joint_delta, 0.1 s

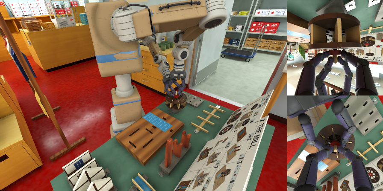R joints 100 16 -128 118 -54 -8 -153, 296 -181 138, 0 0 -100, 94 -34 0, 5, tips 0 -11 146, 0 11 146. L joints 59 1 -118 74 6 5 -28, 297 -176 118, -1 -91 -42, 100 -1 0, 27, tips 0 22 146, 0 -21 146. Torso joints 619. Base. Camera -70 -834 597, 20 81 -55, 96 -27 -4

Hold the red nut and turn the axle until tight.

R506497493501508503396495t500504498i500493497 L501501500502500500500485t500492498i500512496 B500500500
